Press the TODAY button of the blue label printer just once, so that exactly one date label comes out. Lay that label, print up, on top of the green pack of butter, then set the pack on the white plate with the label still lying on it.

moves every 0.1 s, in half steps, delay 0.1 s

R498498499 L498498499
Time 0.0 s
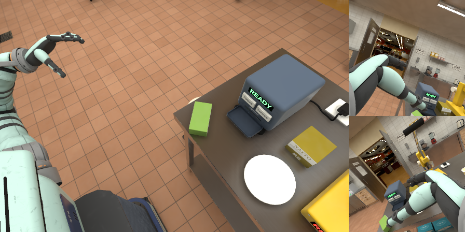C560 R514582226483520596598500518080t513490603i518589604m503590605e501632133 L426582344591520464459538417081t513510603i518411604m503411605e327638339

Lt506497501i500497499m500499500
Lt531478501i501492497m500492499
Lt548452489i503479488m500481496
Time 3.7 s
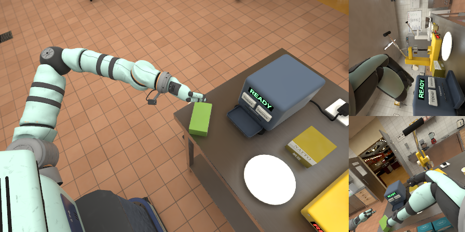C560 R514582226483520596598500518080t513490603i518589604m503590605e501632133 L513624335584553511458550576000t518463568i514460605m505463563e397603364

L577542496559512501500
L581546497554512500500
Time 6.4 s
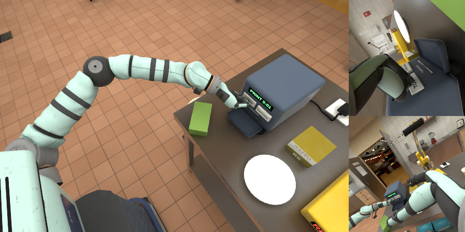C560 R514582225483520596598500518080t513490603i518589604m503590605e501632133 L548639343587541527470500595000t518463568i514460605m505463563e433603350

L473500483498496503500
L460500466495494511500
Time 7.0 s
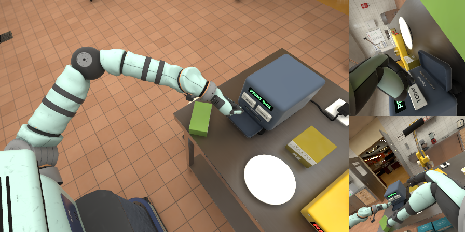C560 R514581226483520596598500518080t513490603i518589604m503590605e501632133 L541640336578554531463502593000t518463568i514460605m505463563e430592348

L500502483485484531500
L508502486485484531500
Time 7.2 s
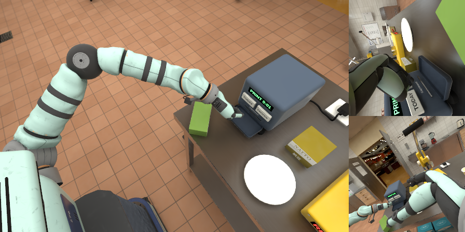C560 R514582225483520596598500518080t513490603i518589604m503590605e501632133 L540641333569565531457503590000t518463568i514460605m505463563e433586342

L514502491486484529500
L517502493487486528500
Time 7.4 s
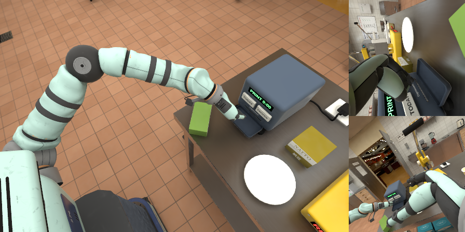C560 R514582225483520596598500518080t513490603i518589604m503590605e501632133 L541642332559574531451502587000t518463568i514460605m505463563e437582335

L516500495490488525500e546520457
L512500497493490517500e533524475
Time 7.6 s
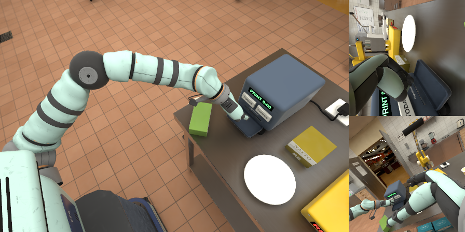C560 R514582225483520596598500518080t513490603i518589604m503590605e501632133 L543643331549582530446501584000t518463568i514460605m505463563e442582329

L504500501497494508500e520518490
hold
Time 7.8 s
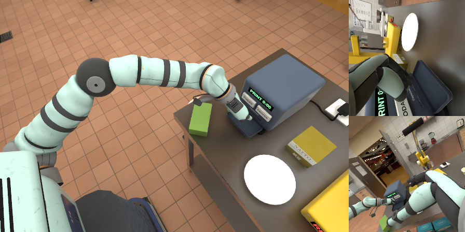C560 R514582225483520596598500518080t513490603i518589604m503590605e501632133 L545643331541586529443500582000t518463568i514460605m505463563e446584326

hold
hold
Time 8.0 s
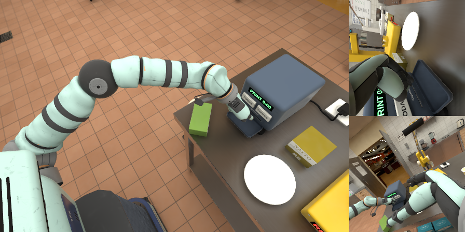C560 R514582225483520596598500518080t513490603i518589604m503590605e501631133 L545643331540587530442499581000t518463568i514460605m505463563e446584326

hold
hold
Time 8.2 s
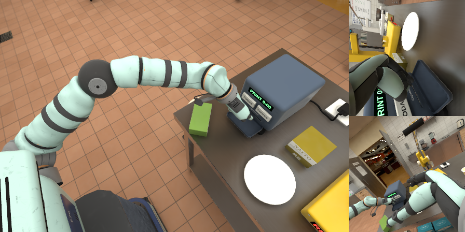C560 R514582225483520596598500518080t513490603i518589604m503590605e501632133 L545643331541586530442499581000t518463568i514460605m505463563e446584326

Lt500500505i499494501
Lt499506523i498479504
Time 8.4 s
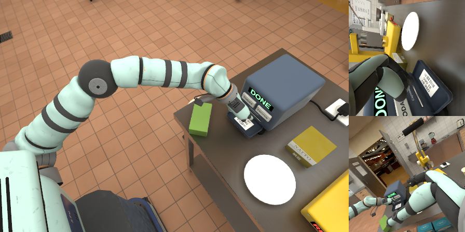C560 R514582225483520596598500518080t513490603i518589604m503590605e501632133 L545643331541586530442499581000t518463568i514460605m505463563e446584326

Lt496525535i497462502
Lt496541529i499461499
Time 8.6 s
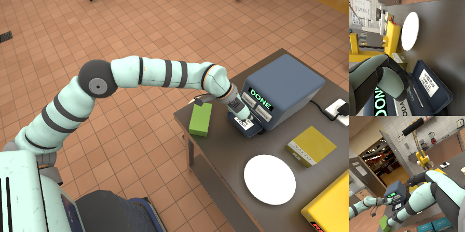C560 R514582225483520596598500518080t513490603i518589604m503590605e501632133 L545643331541586530442499582000t517463575i514454606m505463563e446584326

Lt497541514i501470496
Lt499524502
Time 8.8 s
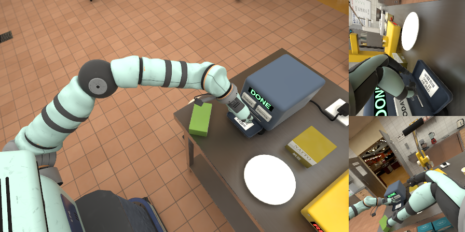C560 R514582225483520596598500518080t513490603i518589604m503590605e501632133 L545643331541586530442499582026t514483602i512427608m505463563e446584326

Lt499511499i500492498
Lt500505499
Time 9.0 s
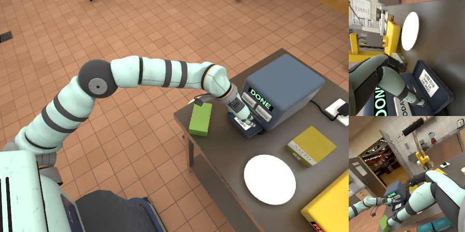C560 R514582225483520596598500518080t513490603i518589604m503590605e501632133 L545643331541586530442499581055t513506605i513414605m505463563e446584326

Lt500497501i500502501
L499502502t500491501i500508501
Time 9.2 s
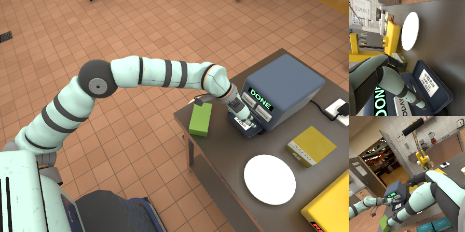C560 R514582225483520596598500518080t513490603i518589604m503590605e501632133 L545643331541586530442499582059t513509604i513412604m505463563e446584326

L500510503t500488501i500512501
L502514504500502500500t500489500i500512500
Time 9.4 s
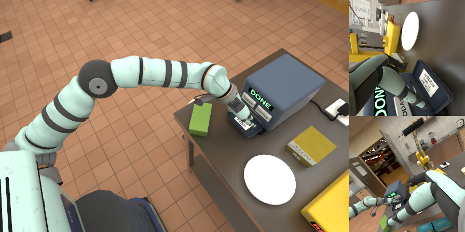C560 R514582225483520596598500518080t513490603i518589604m503590605e501632133 L545644331541586530442499581054t513505605i513416605m505463563e446585326

L502514504t500498500i500501500e509528511
L502512504t500498500i500503500m500500498e508528513
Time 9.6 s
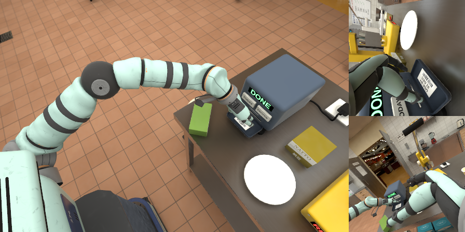C560 R514582225483520596598500518080t513490603i518589604m503590605e501632133 L546646331541586529443499582041t513497605i513425606m505463563e447586326

L501512506t500498500i500503500m500500499
L501512506t500498500m500500501
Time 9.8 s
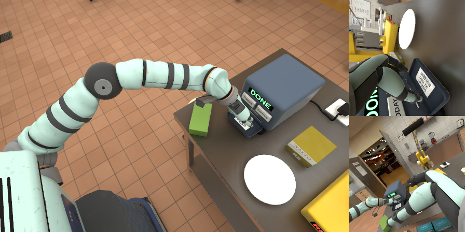C560 R514582225483520596598500518080t513490603i518589604m503590605e501632133 L547648332541586529443499582041t513497605i513424606m505463562e448589328

L502512504m500500501
L500514503t500498500e510528507
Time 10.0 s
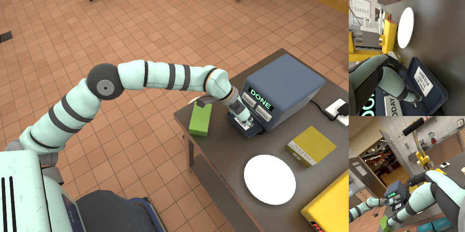C560 R514582226483520596598500518080t513490603i518589604m503590605e501632134 L547649332541586529443499582038t513495605i513428606m505463562e448590328

L499514502e507526510
L498514503
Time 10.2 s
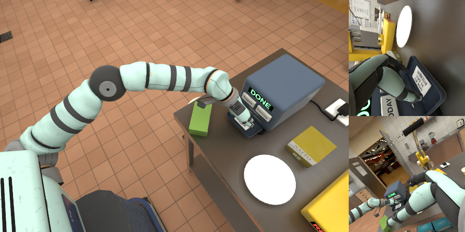C560 R514582225483520596598500518080t513490603i518589604m503590605e501632133 L548651333541586529443499582037t513495605i513428606m505463562e449592329

L499512502i500503500m500500499
L499514502t500501500i500501500m500501500
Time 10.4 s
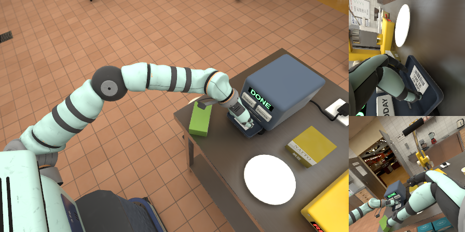C560 R514582225483520596598500518080t513490603i518589604m503590605e501631133 L548653333541586529443499582036t513494605i513428606m505463562e449594330

L497512500i500501500m500501500
L496508499t500497500i500503500m500500499
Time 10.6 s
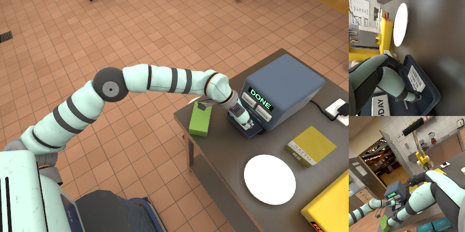C560 R514582225483520596598500518080t513490603i518589604m503590605e501632133 L548655333541586529443499582035t513494605i513430606m505464562e449595330

Lt500499500i500499500m500499500
Lt501498500i501503500m500499500
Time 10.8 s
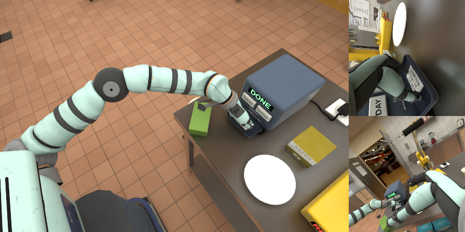C560 R514582225483520596598500518080t513490603i518589604m503590605e501632133 L548655333541586529443499582035t512494605i512430605m505464562e449595330

Li501505500m500500498
hold
Lm500500497
Lt501497500
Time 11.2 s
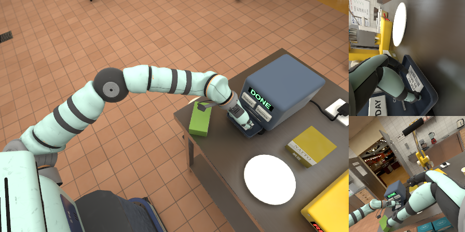C560 R514582225483520596598500518080t513490603i518589604m503590605e501632133 L548655333541586529443500582034t512494605i512431605m505463560e449596330

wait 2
Lt501497500i501505500m500500499
hold
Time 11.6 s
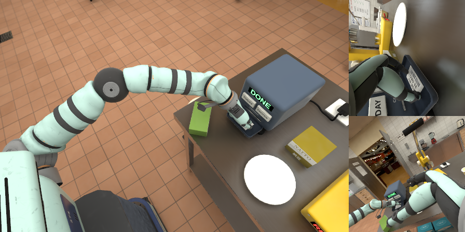C560 R514582225483520596598500518080t513490603i518589604m503590605e501632133 L548655333541586529443500582033t512493605i512431605m505463558e449596330

L496500502
L498498503
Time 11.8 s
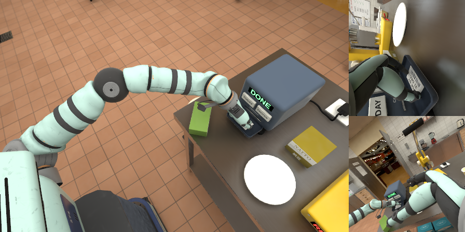C560 R514582225483520596598500518080t513490603i518589604m503590605e501632133 L548655333541586529443500582032t512492605i512433605m505463558e449596330

Lt501497500i501505500
L496498499t501496500i501505500
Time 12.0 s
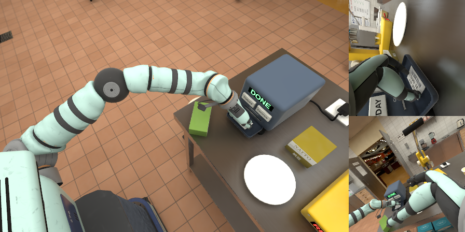C560 R514582225483520596598500518080t513490603i518589604m503590605e501632133 L548655333541586529443500582030t512491605i512435605m505463558e449596330

L496498499
hold
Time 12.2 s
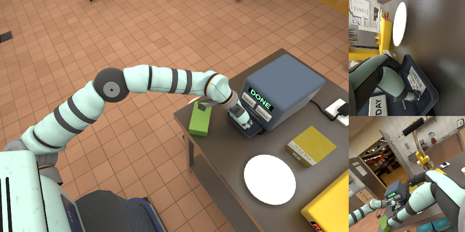C560 R514582225483520596598500518080t513490603i518589604m503590605e501632133 L548655333541586529443500582029t512490605i512436606m505463558e449596330

hold
L496490499
L492478497
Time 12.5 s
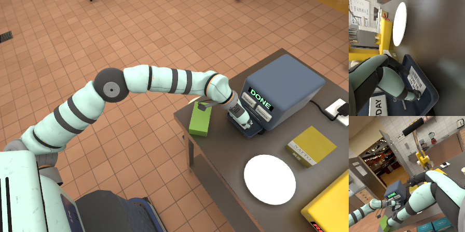C560 R514582225483520596598500518080t513490603i518589604m503590605e501632133 L548655333541586529443499582029t513490605i513436606m505463558e449596330

L485462494
L475450490500502500500
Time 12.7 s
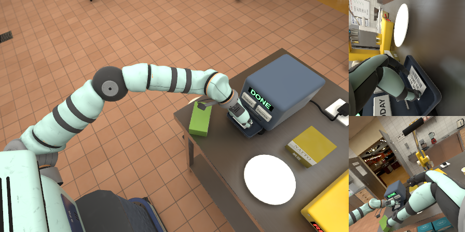C560 R514582226483520596598500518080t513490603i518589604m503590605e501632133 L548653333541586529443499582029t513490605i513436606m505463558e449594330

L463450490500510500500
L455458494500520500500
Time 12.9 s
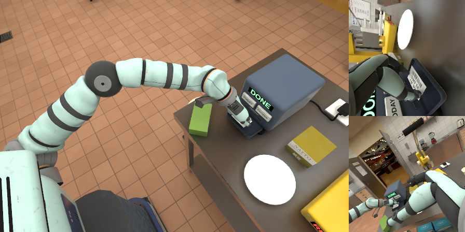C560 R514582225483520596598500518080t513490603i518589604m503590605e501632133 L545647331541586529444499583029t513490605i513436606m505463558e446589330

L449474502499528502500
L447486508497532500500
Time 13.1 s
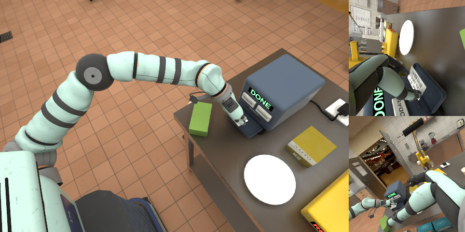C560 R514582225483520596598500518080t513490603i518589604m503590605e501632133 L540643331544586525452499588029t513490605i513436606m505463558e442586333

L450494511498534499500
L450498511500536500500
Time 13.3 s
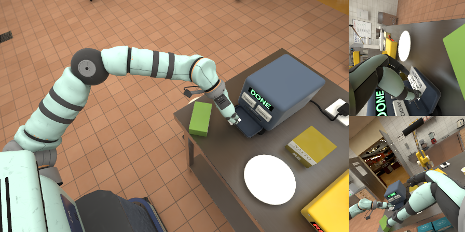C560 R514582225483520596598500518080t513490603i518589604m503590605e501632133 L535642332547586519463500593029t513490605i513436606m505463558e438585337

L449498512499534502500
L449498512499534502500
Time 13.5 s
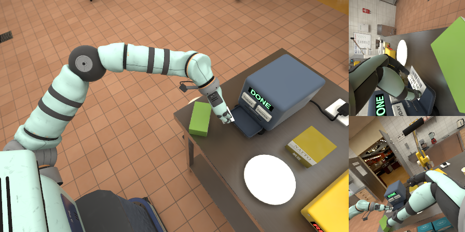C560 R514582226483520596598500518080t513490603i518589604m503590605e501632133 L529642332549586513475500597029t513490605i513436606m505463558e435586340

L450498511500536500500
L450500511500536500500
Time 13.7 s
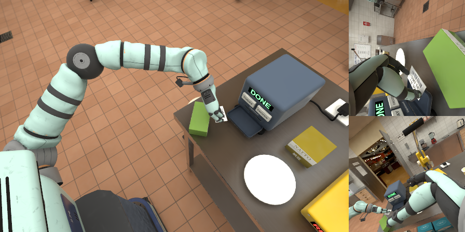C560 R514582225483520596598500518080t513490603i518589604m503590605e501632133 L524642334550586506488500599029t513490605i513436606m505463558e432587343

L449500512499534502500
L452498512500532500500
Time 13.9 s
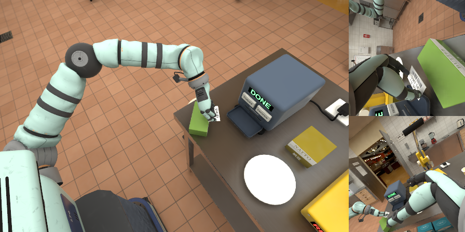C560 R514582225483520596598500518080t513490603i518589604m503590605e501632133 L519643334550586500502499600029t513490605i513436606m505463558e430588346

L459498509500528500500
L468498507499522502500
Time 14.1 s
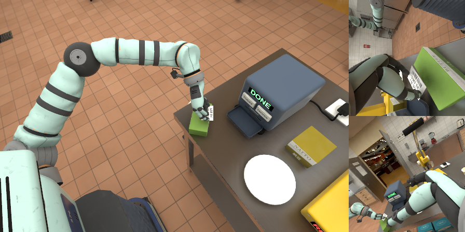C560 R514582225483520596598500518080t513490603i518589604m503590605e501632133 L514643335550586494513499599029t513490605i513436606m505463558e428588347

L482498504499512502500
L492498501
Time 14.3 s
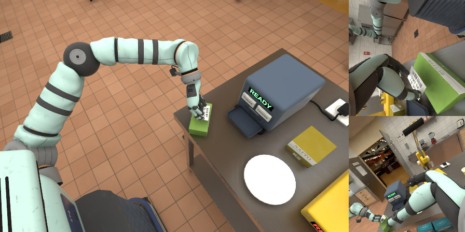C560 R514582225483520596598500518080t513490603i518589604m503590605e501632133 L512643336549586490520500598029t513490605i513436606m505463558e427589348

hold
hold
L491510506
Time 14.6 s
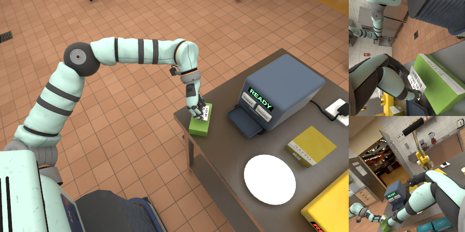C560 R514582225483520596598500518080t513490603i518589604m503590605e501632133 L511643336549587489521500598029t513490605i513436606m505463558e427589348

L486522512
L487524511
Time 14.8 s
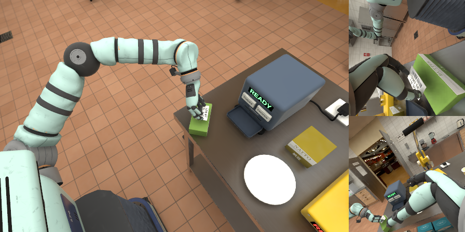C560 R514582225483520596598500518080t513490603i518589604m503590605e501632133 L511644337549587490521500598029t513490605i513436606m505463558e427590349

L492518504i500504499
L496508502t500499500i500500499m500500501
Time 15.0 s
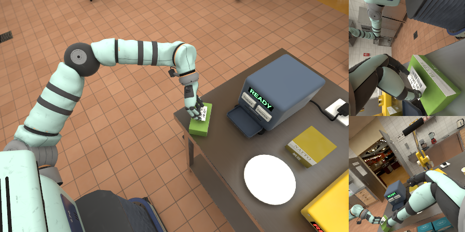C560 R514582225483520596598500518080t513490603i518589604m503590605e501632133 L510647338549587489521500598029t513490605i513436606m505463558e426591350

L497502500t500503500i500494500m500500503
Lt500506499i500489500m500500504
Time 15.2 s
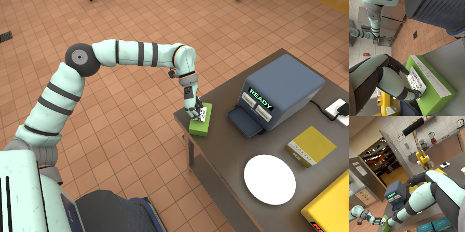C560 R514582226483520596598500518080t513490603i518589604m503590605e501632133 L509648338549587489521500598029t513491605i513436605m505463558e426591350

Lm500500504
Lt500504500m500500502
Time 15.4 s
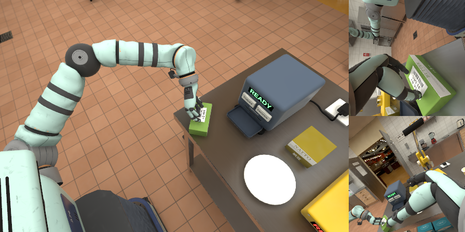C560 R514582225483520596598500518080t513490603i518589604m503590605e501632133 L509648338549587490521500598034t513493605i513430605m505463560e426592350

hold
hold
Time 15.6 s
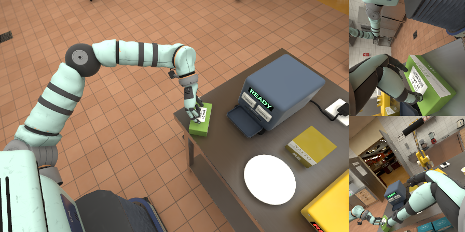C560 R514582225483520596598500518080t513490603i518589604m503590605e501632133 L509648338549587490521500598041t513497605i513425605m505463562e426592350

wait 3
L497496498e499520512
Re502500501 Le494540523
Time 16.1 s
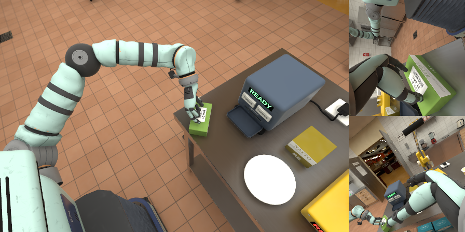C560 R514582225483520596598500518080t513490603i518589604m503590605e501632133 L509648338549587490521500598041t513497605i513425605m505463562e426592350

Le491554526
Le495558524
